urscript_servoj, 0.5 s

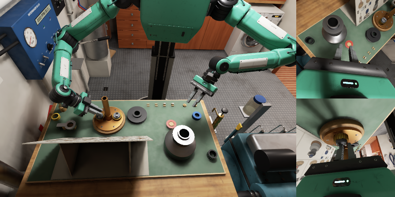R joints 20 56 -31 91 -77 78 -87, 502 -328 983, -9 71 -70, -99 -12 0, 14. L joints 63 57 -87 135 -141 55 45, 474 129 1095, 47 -44 -77, -68 -74 0, 22. Torso joints 836. Base. Camera 980 -78 1685, -65 0 -76, -7 100 6
servoj([0.3419, 0.9712, -0.5485, 1.5929, -1.3370, 1.3567, -1.5121]) # right
rq_move(223) # right
servoj([1.0923, 1.0030, -1.5183, 2.3509, -2.4696, 0.9543, 0.7816]) # left
rq_move(204) # left
set_torso([0.836])
set_base([0.000, 0.000, 0.0000])

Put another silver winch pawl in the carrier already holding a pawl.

servoj([0.3443, 1.0007, -0.5298, 1.6001, -1.3087, 1.3760, -1.5147]) # right
rq_move(216) # right
servoj([1.0677, 0.9970, -1.5425, 2.3508, -2.4866, 0.9044, 0.7241]) # left
set_base([0.000, 0.000, 0.0002])
